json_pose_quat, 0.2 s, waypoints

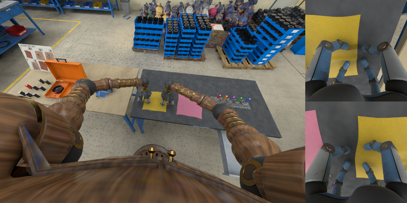R 658 -61 820, 0 -6 -100, 68 73 -4, 65, tips 0 -38 179, 48 -3 178, -1 47 178, -40 0 179. L 652 178 820, 0 6 -100, -73 68 4, 66, tips 0 38 179, 47 2 179, -3 -47 179, -36 0 179. Base. Camera 103 11 1744, 50 7 -86, 15 -99 0
{"right": {"position": [0.658, -0.061, 0.820], "rotation": [0.011, 0.367, 0.930, -0.026], "gripper": 0.065, "thumb": [0.000, -0.038, 0.179], "index": [0.048, -0.003, 0.178], "middle": [-0.001, 0.047, 0.178], "ring": [-0.040, 0.000, 0.179]}, "left": {"position": [0.652, 0.178, 0.820], "rotation": [0.011, -0.397, 0.917, 0.025], "gripper": 0.066, "thumb": [0.000, 0.038, 0.179], "index": [0.047, 0.002, 0.179], "middle": [-0.003, -0.047, 0.179], "ring": [-0.036, 0.000, 0.179]}, "base": [0.000, 0.000, 0.000]}

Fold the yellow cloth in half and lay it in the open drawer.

{"right": {"position": [0.658, -0.058, 0.818], "rotation": [0.013, 0.367, 0.930, -0.027], "gripper": 0.058, "thumb": [0.000, -0.033, 0.179], "index": [0.045, 0.000, 0.179], "middle": [0.000, 0.043, 0.179], "ring": [-0.035, 0.000, 0.179]}, "left": {"position": [0.651, 0.175, 0.817], "rotation": [0.011, -0.397, 0.917, 0.028], "gripper": 0.057, "thumb": [0.000, 0.033, 0.179], "index": [0.042, 0.000, 0.179], "middle": [0.000, -0.042, 0.179], "ring": [-0.030, 0.000, 0.179]}}
